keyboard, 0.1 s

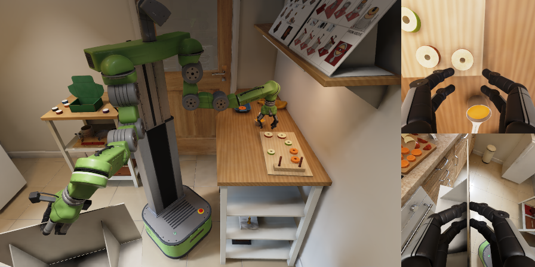R -458 538 370, -69 72 -5, -28 -20 94, 0, tips 18 -6 145, 18 7 145, -18 8 145, -18 -5 145. L 386 736 1176, 0 100 0, -98 0 17, 51, tips 18 33 146, 18 -34 146, -18 -34 147, -18 34 146. Base. Camera 1662, -3 55 83, 100 5 0

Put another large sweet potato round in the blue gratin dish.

L> d3 f4 s10
